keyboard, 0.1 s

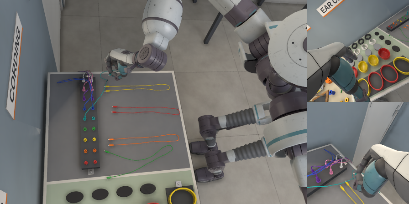R 10 994 638, -24 96 -17, -58 0 81, 0, tips 24 47 133, 28 67 135, 9 55 81. L 377 815 -39, 0 100 0, 99 0 11, 119, tips 21 14 152, 30 -130 154, 6 -130 154. Base. Camera 1068, 17 87 46, 98 -19 0

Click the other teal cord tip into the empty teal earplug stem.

R> a4 r25 s5 i4 q5 l4
